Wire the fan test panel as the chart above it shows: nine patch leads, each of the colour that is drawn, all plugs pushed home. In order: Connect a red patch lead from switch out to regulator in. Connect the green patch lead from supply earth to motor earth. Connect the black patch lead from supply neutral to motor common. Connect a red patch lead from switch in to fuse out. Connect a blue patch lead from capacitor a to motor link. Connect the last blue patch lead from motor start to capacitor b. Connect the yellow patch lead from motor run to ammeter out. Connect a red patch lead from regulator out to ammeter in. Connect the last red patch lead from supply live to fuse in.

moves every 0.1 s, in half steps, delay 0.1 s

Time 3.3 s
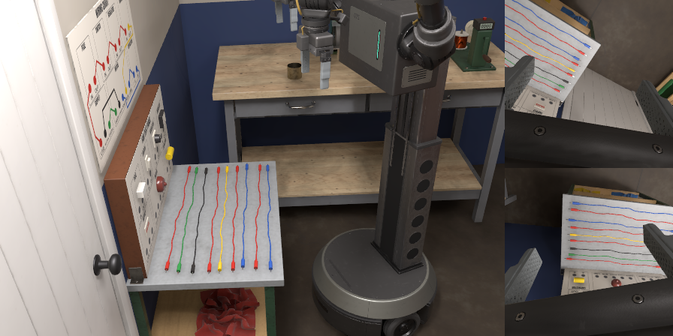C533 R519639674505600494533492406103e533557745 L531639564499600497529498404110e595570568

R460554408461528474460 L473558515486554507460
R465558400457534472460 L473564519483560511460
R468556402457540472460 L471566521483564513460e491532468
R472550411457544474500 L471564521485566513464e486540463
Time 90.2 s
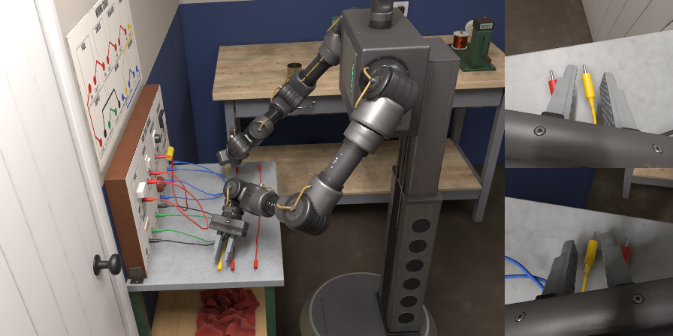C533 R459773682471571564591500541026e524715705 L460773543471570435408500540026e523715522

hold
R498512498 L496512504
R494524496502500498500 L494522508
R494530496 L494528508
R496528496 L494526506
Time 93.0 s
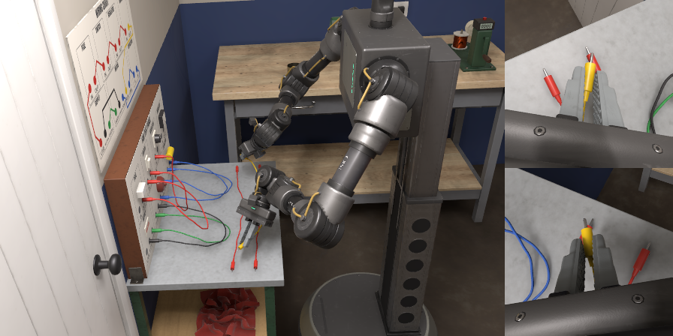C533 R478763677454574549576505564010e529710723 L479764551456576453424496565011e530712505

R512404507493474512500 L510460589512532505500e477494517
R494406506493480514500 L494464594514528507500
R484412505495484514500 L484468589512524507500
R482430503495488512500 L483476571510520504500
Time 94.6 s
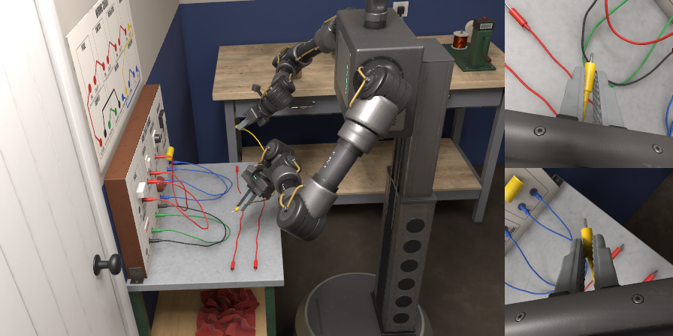C533 R473733678433568530556520581010e522695739 L473752579440577480449482584011e518711513

hold
hold
hold
hold
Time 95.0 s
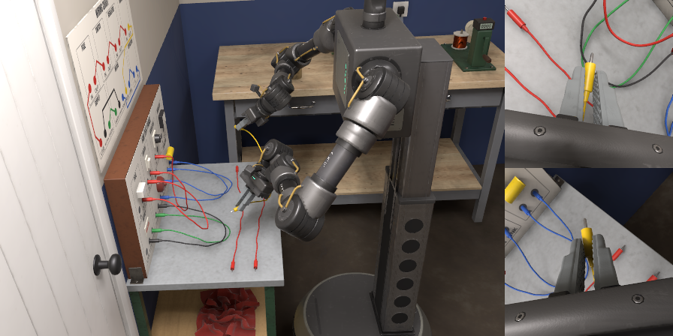C533 R474733678433568530556520581010e522695739 L474751579440577480449482584011e517711513

hold
hold
hold
hold
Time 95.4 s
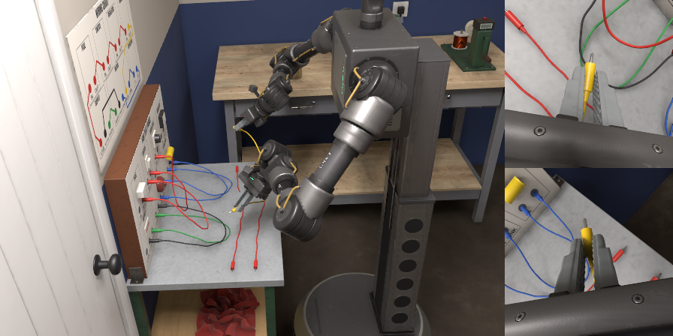C533 R472733678433568530556520581010e522695739 L473752579440578480449483584011e517711513

hold
hold
hold
hold
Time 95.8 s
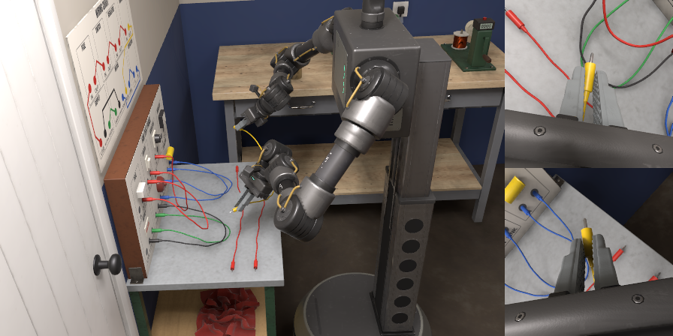C533 R473733678433568530556520581010e522695739 L473752579440578480449483584011e517711513

R490496500500498502500 L501500516500502502500
R476492497500494504500 L498504534502506502500
R462488498500490508500 L493506560502512502500
R454486498500488510500 L492510578502516504500
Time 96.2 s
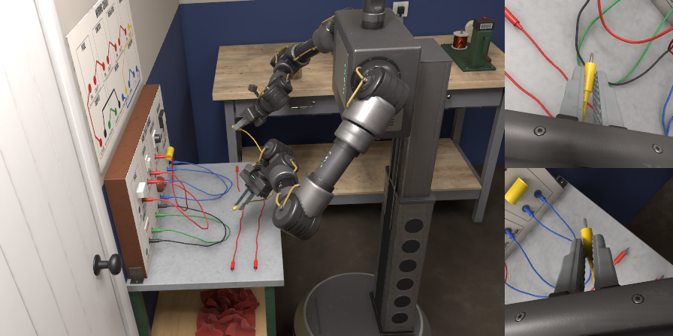C533 R471732678432567529554520582010e522695739 L473752582439577481451482585011e516711515

R446484498500484510500 L490510598504520506500
R440482495500482510500 L489510606504522506500
R438480497500480510500 L487512608504524504500
R440480495498480510500 L483512607506524504500
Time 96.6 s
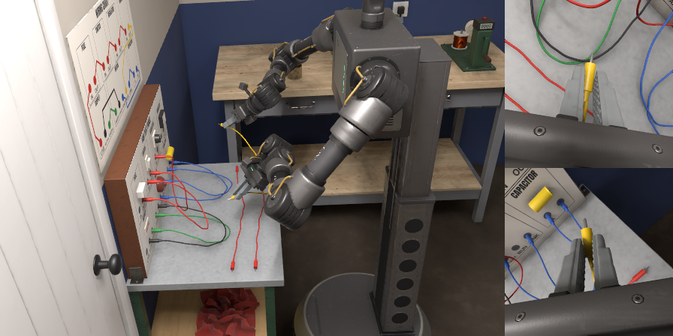C533 R459729677425562521544524587010e520691741 L471754601434575491463479591011e510712528

R452484496498482506500 L482510591506520504500
R462484492498484504500 L483508575506518504500
R468486495498484504500e561582475 L483508565504518504500
R466480492498484506500e566596451 L484506551504514502500
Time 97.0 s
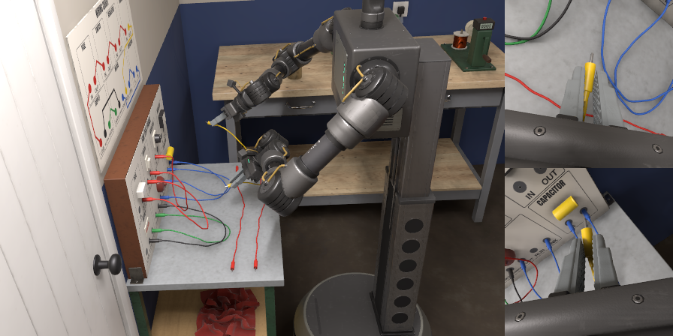C533 R449726676420559510531527591010e526696741 L467757621431573503478475594011e507711541

R474488501498488504500e575608425 L478504537504512502500
R478492509500492502500e560590419 L477506527504510502500
R480494509500492500500e536564424 L477506527502510502500
R470492509500488500500e506548418 L467506523502512502500e498498508
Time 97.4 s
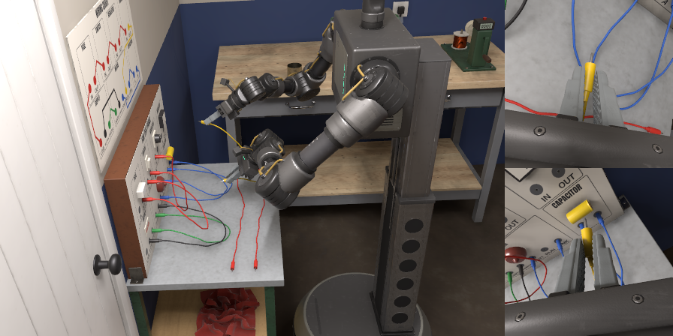C533 R443724676418557501521529593010e540717726 L462758630431571512487472595011e505709547

R460500504498484498500e482534419 L449506512504512502500
R450506498496482494500e457510442 L428510501506512502500
R448510494494480492500e441486471 L408514494506510504500
R446516492493480488500e439476487 L398518491506508504500
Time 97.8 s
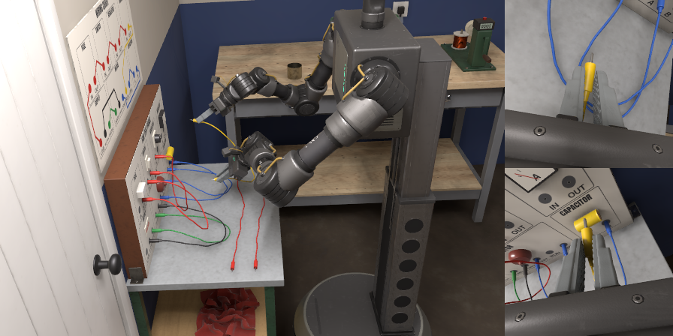C533 R435723677419558492512529595010e537724712 L452760633431570519496470595011e504708548

R446520492493484486500 L396518491506504504500
R448518494495486488500 L396518491
R454516494496488490500 L400520489
R460510496498492494500 L412514488502498502500
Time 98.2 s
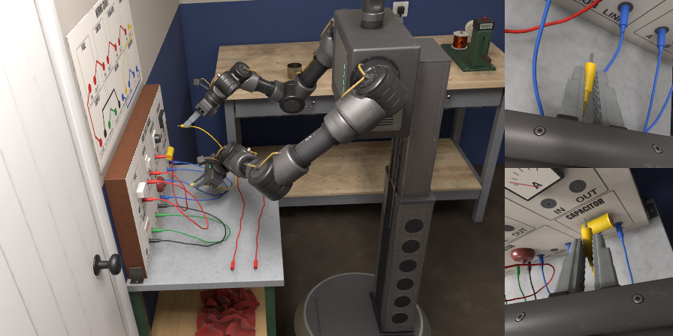C533 R423727675426564479502533594010e525718710 L430764632430567524500467594011e500704552

R468506499 L432508491
R476502499 L452502496
R480498499500500500500 L470500499500500500500
R484498499 L482498499
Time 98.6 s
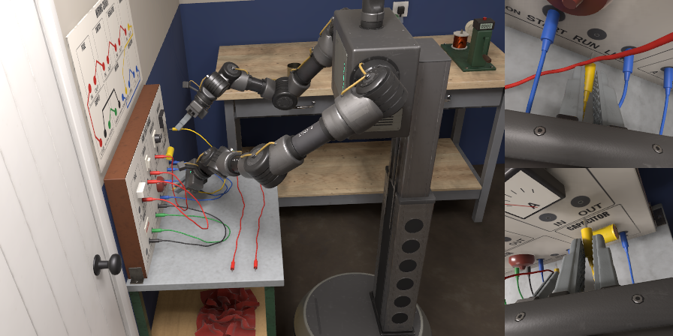C533 R416729675429566476500534594010e519714709 L415767630429567524500466594011e498700560

R488500499 L488498499
R494500500
L498500498
hold
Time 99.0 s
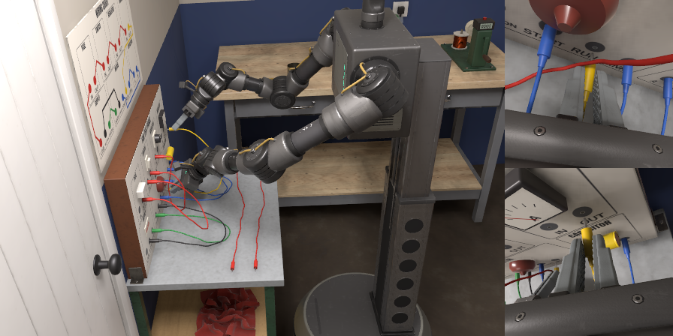C533 R413729675429566476500534594010e517713709 L412766630429567524500466594011e497698563

hold
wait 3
R496500498 L496498502
R492500496 L494496502
R488500497 L490496502
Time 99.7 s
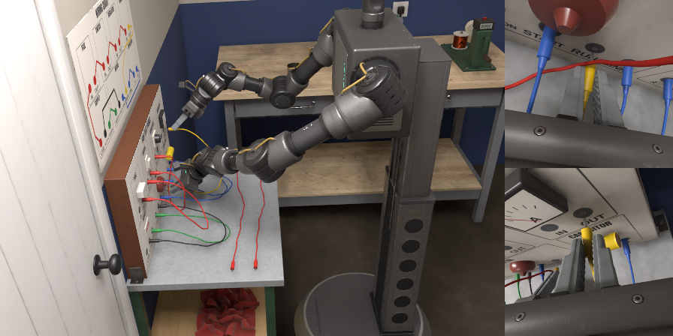C533 R413729674429566476500534594010e516713709 L412766630429567524500466594011e497698563

R486500499500500498500 L486500499
R484498501500498496500 L484500501
R484496499500498496500 L484498499
R480496499e480488489 L480498499
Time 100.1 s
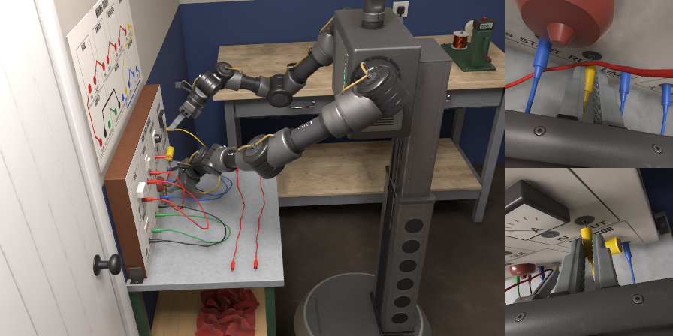C533 R410729674431568475500534594010e514711708 L409766630429567524500466594011e497697566

R476496501498500500500e482490489 L476498499
R478498499498500500500 L478498499
R478500499 L476500499
R476502499 L476500501
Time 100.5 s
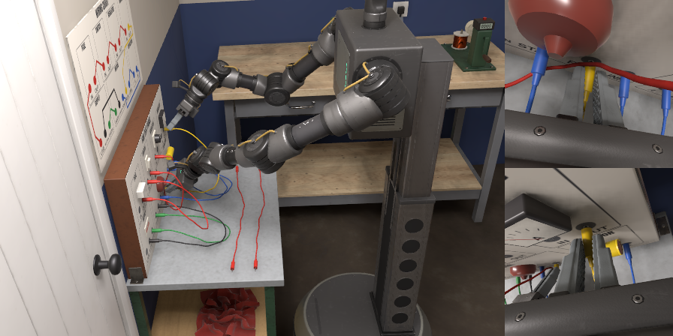C533 R409728674433570475500534594010e511709707 L408766630430568524500466594011e496695570

L480502501
R484502497
hold
hold
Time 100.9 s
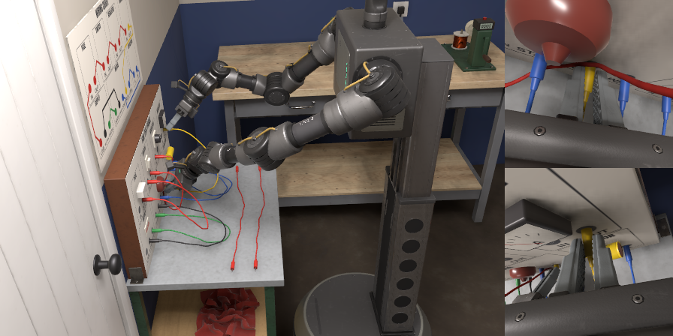C533 R408729674433570475500534594010e510708707 L407766630430568524499466594011e497694572

R492502498 L492502502
R498502498500500502517 L498502500502500502516
R500502498500500502500 L500502500
hold
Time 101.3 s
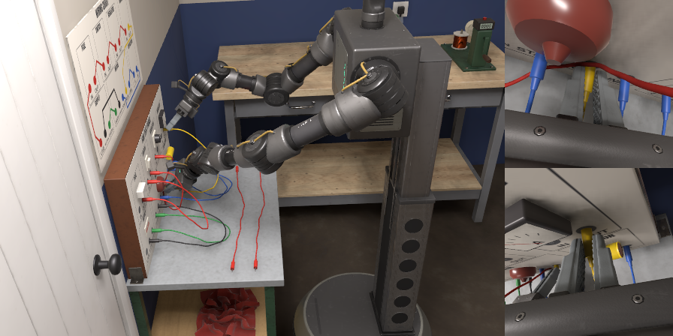C533 R408729674432569475500534594013e511709707 L407766630430567524499466594012e496695570

hold
R504496502 L504496502
R514488505500502502500 L520484497498498502500
R524480509502506502500 L540472492496494502500
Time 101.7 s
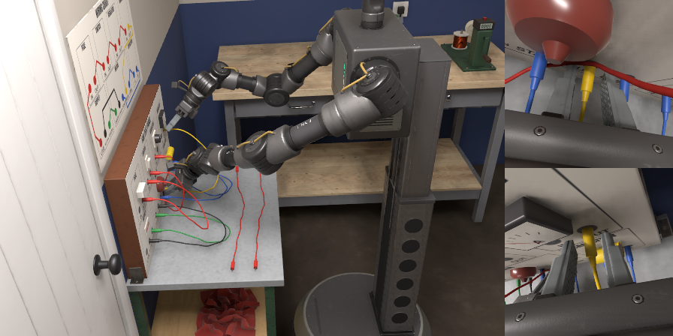C533 R408729674432569475500534594027e511709707 L407766631430567524499466594027e496695569

R539474512502510500500 L566464493492488502500
R551472514504514500500 L586462500490484500500
R561482519504520502500e534528498 L600468511488480499500
R563498519504522504500e548538494 L603476517488478499500
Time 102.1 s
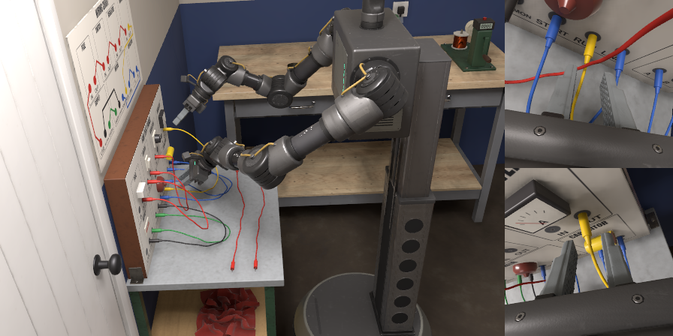C533 R417723677429568482508532594027e515712708 L422759630428568513491471595027e497699557

R561516515504524504500e562544499 L607484517494476498500
R557528513504528506500e573540517 L608488509498478496500
R552536506504528506500e574520553 L598490500502482496500
R548538502504524504500e552480596 L584492494506484496500
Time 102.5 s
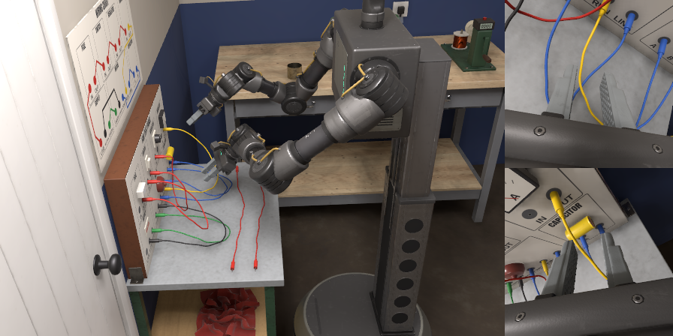C533 R430727680425566498524531592027e527720709 L445755633428569500476475594027e501705558

R544540504506522504500e523450611 L569496479506484496500
R542540506506522502500e493434600 L554500458502484496500
R540538504504520500500e466424577 L543502442500482496500
R542538502504522498500e445418556 L536504422498480496500
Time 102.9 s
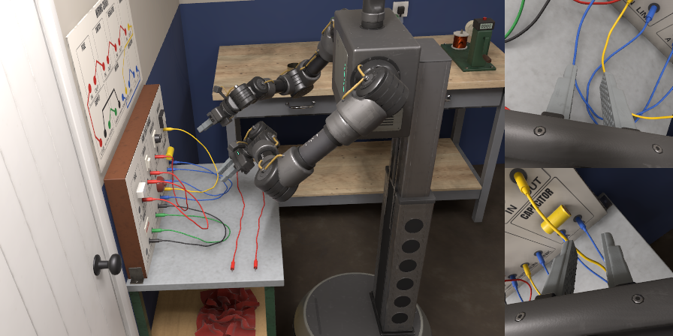C533 R439735681424564513538528588027e533712729 L458754627430571494465473590027e505709553

R546542502506524496500e441430527 L530506405496478496500
R552544502506524494500e452458502 L525506391494474496500
R554544500506524492500e469488483 L521506387492474496500
R554542496507524488500e485518471 L515506387492474496500
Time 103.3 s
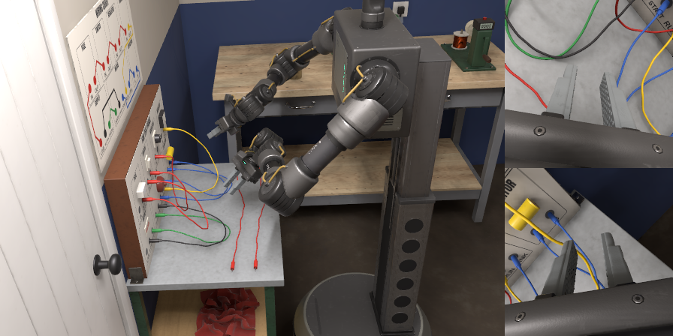C533 R448743682429565528554523581027e521697737 L464755607434573481450476583027e508711541

R552540496507524486500e498532466 L511506382492474496500
R548538496507524486500 L509508384492474496500
R546538498507526486500 L507508384490474494500
R542542500505526486500 L507512386490474494500
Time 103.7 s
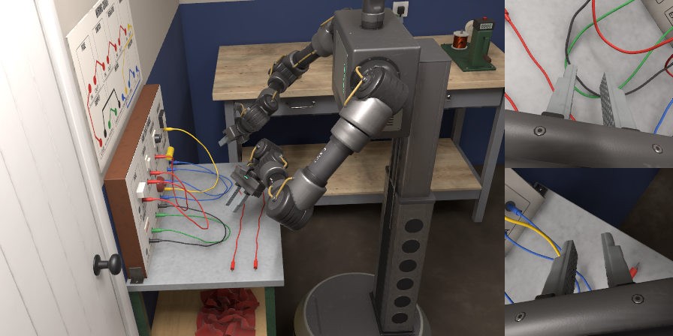C533 R459752682441569543569515571027e519701731 L467756582441573466435482574027e512713526

R538546500505524488500 L507516386490474494500e527496439
R534552500507524488500 L507524388490472494500e527496445
R528554499506526490500 L507530390490472492500
R522556499504524492500 L506544402488470491500
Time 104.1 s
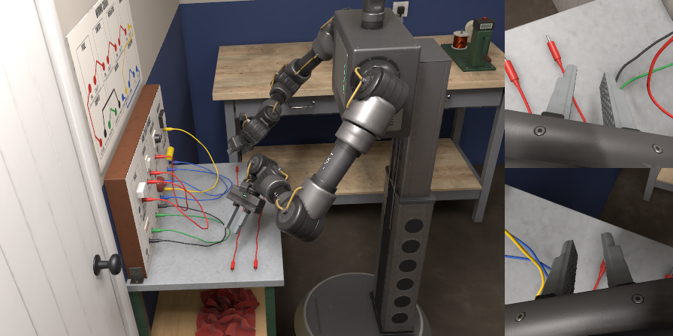C533 R467762682457571555582505557027e521709723 L468761558453573451421491561027e518712514

R514550501504520494500 L506554420488470493500
R508544500504516496500 L506552450490476494500
R504534500502512496500 L503544476492484496500
R502518500 L502526494494492498500
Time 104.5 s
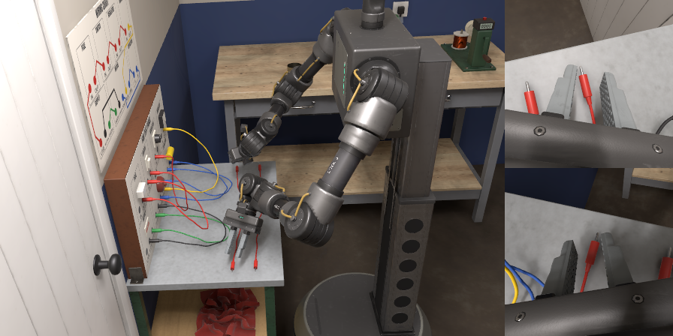C533 R469772682468571563589500545027e522714715 L469771544468572438411499545027e524715511

R502506500500502500500
hold
hold
R496512498500502500500 L496512506502498500500
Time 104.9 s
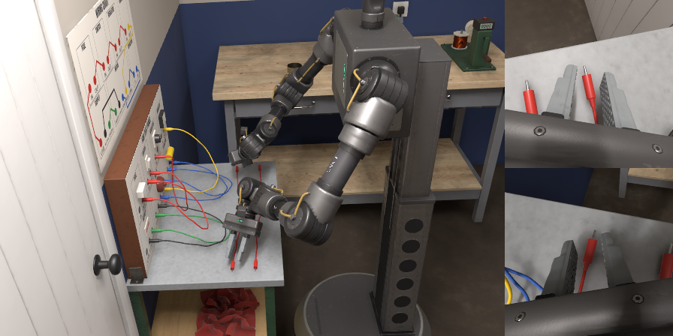C533 R470774682469571564590500543027e523716713 L470773543470570436410500543027e524716513

R492524498500504500500 L492524510
R492528498500504500500 L494528510500496500500
R494524498 L496526506
R496518498 L498520504
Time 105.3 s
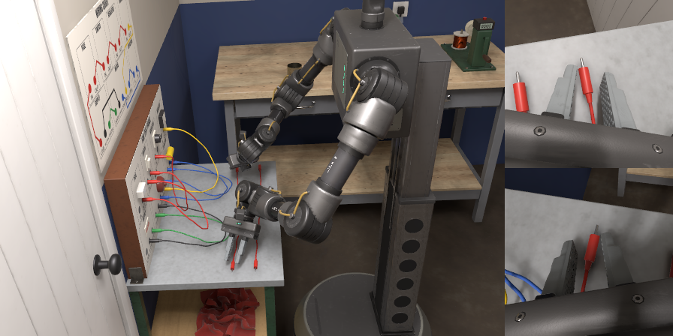C533 R468778682471571564591500541027e523717710 L468778545471571435409500541027e524717516

R498512498 L500514502
R500508498 L500508500
R500506500 L500506500
hold
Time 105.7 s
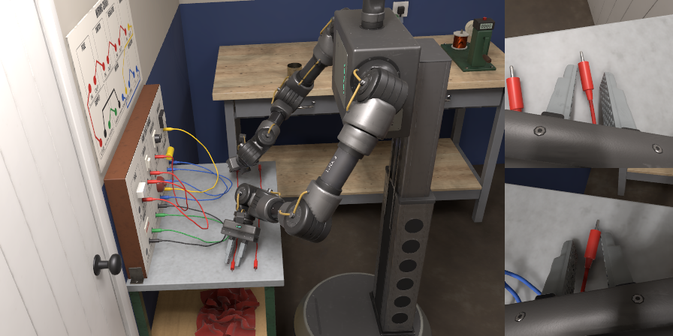C533 R468781681471571564591500541027e523718708 L468781545471571435409500541027e524718518

R500502500
R500502500500500500473 L500502500502500500473
hold
hold
L500502502500500500500
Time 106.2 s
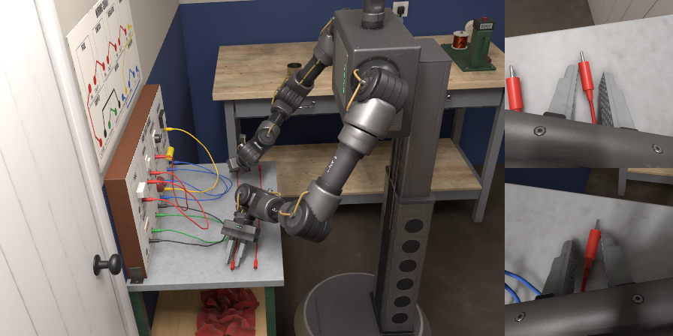C533 R468781681471571564591500541025e523718708 L468781545471571436409500541017e524718518

hold
hold
hold
hold
R502482496498496502500 L504478506504504502500
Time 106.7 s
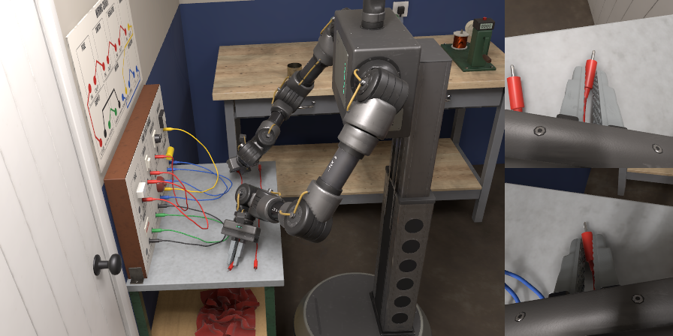C533 R468781681471571564591500541011e523718708 L468781545471571435409500540010e524718519

R508462490496492504500 L513454513508508502500
R523446487492484506500 L535436514514514505500
R541442486490478508500 L559430517520520507500e519476427
R552448490488474507500 L571434515524526509500
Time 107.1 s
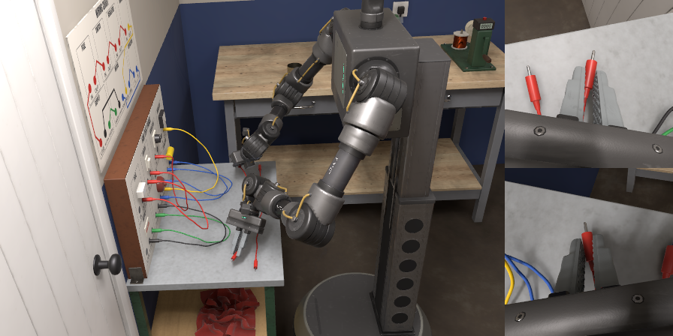C533 R471773679463573558587505549011e523715714 L473771548464575444412494547010e525716512

R556456493486472507500e503458568 L567438519524530509500
R550460494486472507500 L549436530518532509500
R546460494486472507500 L524428545512532509500
R536456494486470505500 L495424564508532510500
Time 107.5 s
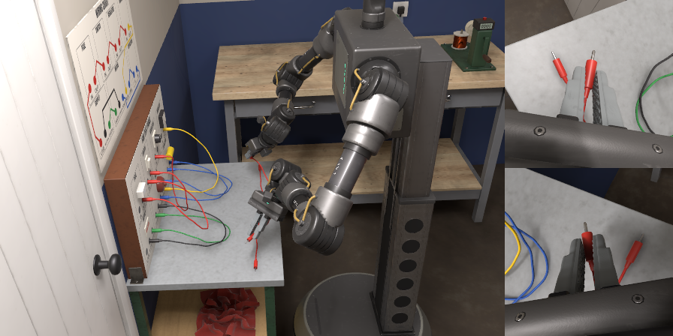C533 R482763677448575542575516565011e523707728 L485757553449578465426480564010e528709497

R522446493488470505500 L470426577505532514500
R500438494490470508500 L454434586507530516500
R480432493492472510500 L444444594509528516500
R456436490489474512500 L439454597513526517500e448488546
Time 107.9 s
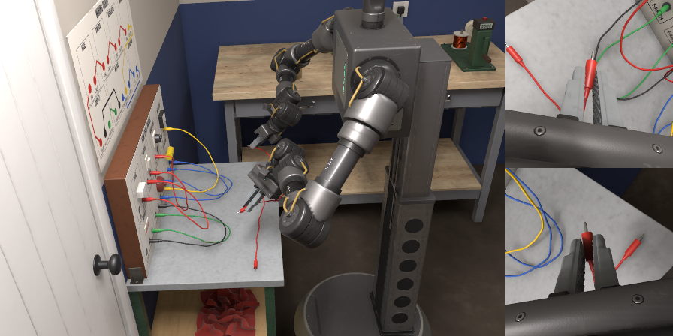C533 R485751676437574523558525578011e522696738 L479742570435574482444470577010e520706501

R437440487487474513500e490440536 L435460597515526515500e452484542
R423446486483474515500e494438538 L435464599517526513500e462488540
R417450486481474515500 L435468599519526513500e470494539
R414456488479474513500e509456532 L435470597519526513500e478502539
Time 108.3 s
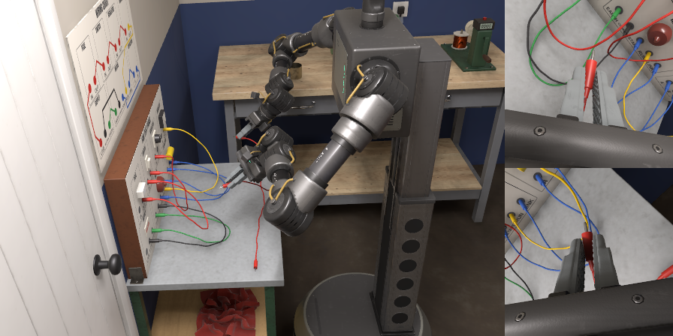C533 R472739673428569503540538583011e520684746 L465734591426568502462456582010e511704511

R408458488477476511500e515466529 L431470597522524511500e488512543
R409464486476476509500e507470518 L433474597522524509500e504524550
R405464486476476509500 L431474597522524509500e505528558
R405468486476478509500 L428476595522524507500
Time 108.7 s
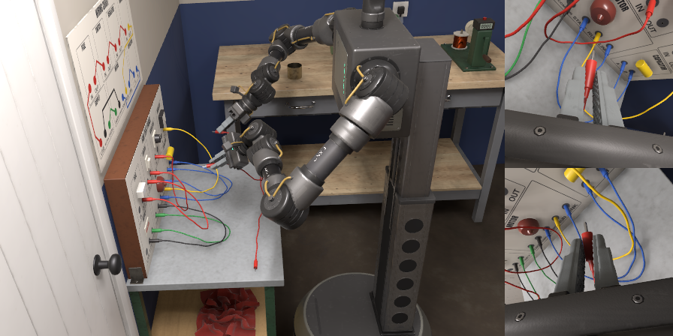C533 R453731670424562479521554582010e521676751 L451728611424560525480443580010e509708521

R405472484478478507500 L426480591520522507500
R405482480480478505500 L424488585518520505500
R407492478482482503500 L421496574516518505500
R413506476488486503500 L419510554510514502500
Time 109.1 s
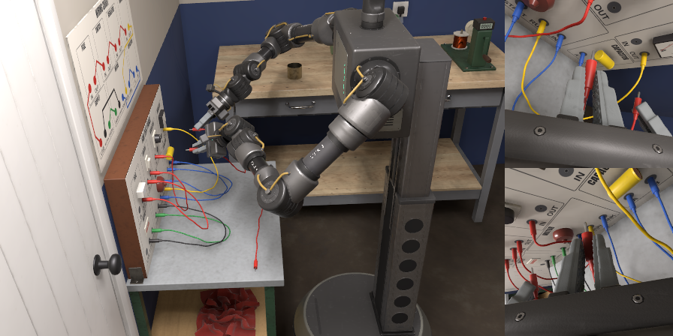C533 R433726666427554458506567574010e518673750 L435725630427553544495432573010e506710535

R421516478492488502500 L420518534506508502500
R435516483e462504462 L427518517502504500500
R448510490498498500500 L440512507500502500500
R464504494 L458506502
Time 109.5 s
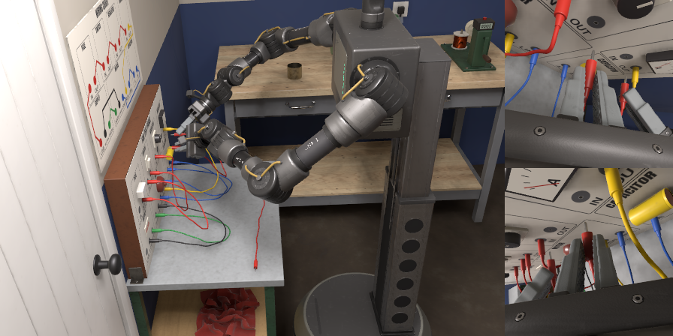C533 R418728662430550450500571571010e509675742 L419728638429550550500430571010e501705544

R476500499 L474502499
R484498501 L484500497
R490500500 L490500498
hold
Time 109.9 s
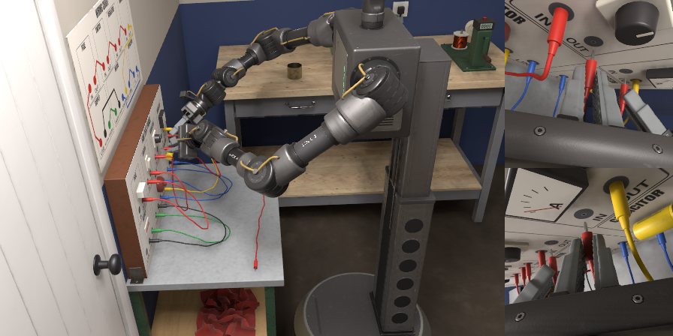C533 R413729662430550450500571571010e506675738 L414728638429550550500430571010e498702548

hold
hold
hold
hold
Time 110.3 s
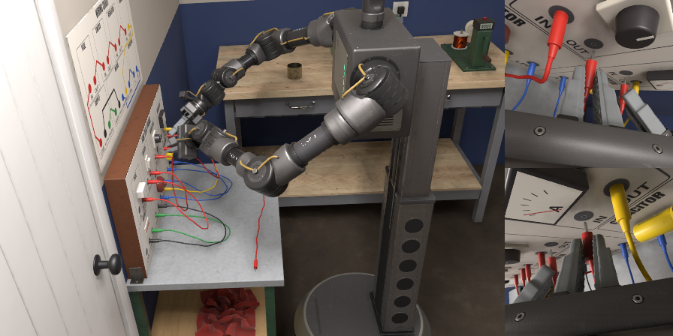C533 R412729662429550450500571571010e506675738 L413728638429550550500430571010e498701548

hold
R502500500
hold
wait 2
L500500500
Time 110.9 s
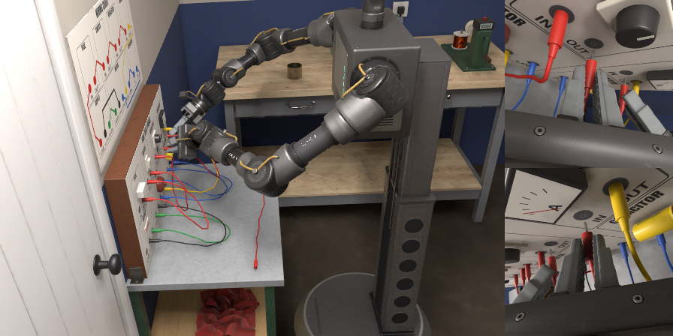C533 R412729662429550450500571571010e506675738 L413728638429550549500430571010e498701548

R496498498 L494502500
R490498498 L490502502
R486498499 L488500501
R486500501 L486500499
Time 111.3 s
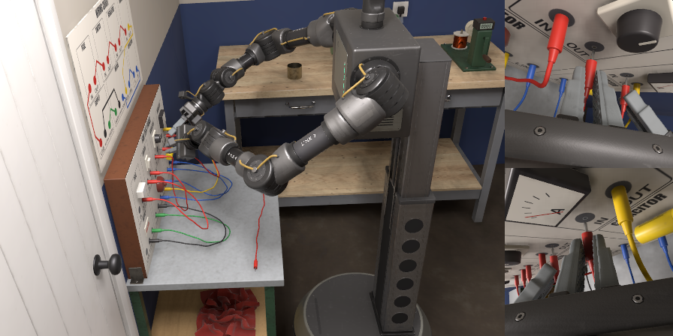C533 R411729662430550450500571571010e505675737 L412729638429550550500430571010e497701548

R484498499 L484500497
R484498499500498500500 L484498499
R480496501 L480498499
R476496501 L476498499
